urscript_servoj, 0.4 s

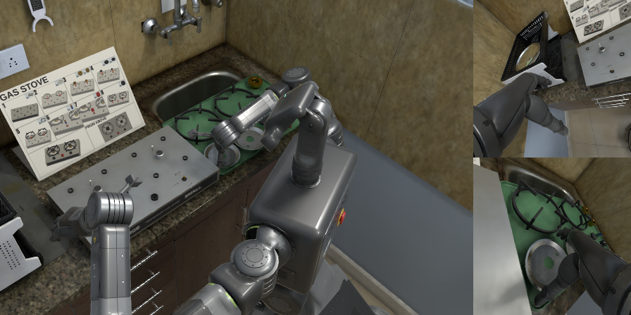R joints 71 59 -91 128 41 -109 132, 378 -313 848, 1 -3 -100, 43 -90 3, 96, tips 15 -29 113, 21 123 113, 4 123 114, -13 124 110, -28 118 91. L joints 90 75 -54 127 81 -93 48, 394 309 1111, 0 0 -100, -100 0 0, 96, tips 15 12 123, 21 -106 124, 4 -106 125, -13 -107 122, -28 -104 102. Torso joints 280. Base. Camera -129 724 2039, 27 -63 -72, -89 -45 6
servoj([1.2475, 1.0334, -1.5862, 2.2257, 0.7226, -1.8962, 2.3059]) # right
rq_move(0) # right
set_thumb([0.015, -0.029, 0.113]) # right
set_index([0.021, 0.123, 0.113]) # right
set_middle([0.004, 0.123, 0.114]) # right
set_ring([-0.013, 0.124, 0.110]) # right
set_little([-0.028, 0.118, 0.091]) # right
servoj([1.5758, 1.3111, -0.9498, 2.2099, 1.4083, -1.6266, 0.8421]) # left
rq_move(0) # left
set_thumb([0.015, 0.012, 0.123]) # left
set_index([0.021, -0.106, 0.124]) # left
set_middle([0.004, -0.106, 0.125]) # left
set_ring([-0.013, -0.107, 0.122]) # left
set_little([-0.028, -0.104, 0.102]) # left
set_torso([0.280])
set_base([0.000, 0.000, 0.0000])

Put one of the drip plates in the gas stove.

servoj([1.2210, 1.0253, -1.5988, 2.2037, 0.6924, -1.8721, 2.3135]) # right
set_index([0.021, 0.122, 0.113]) # right
set_middle([0.004, 0.123, 0.115]) # right
set_little([-0.029, 0.120, 0.089]) # right
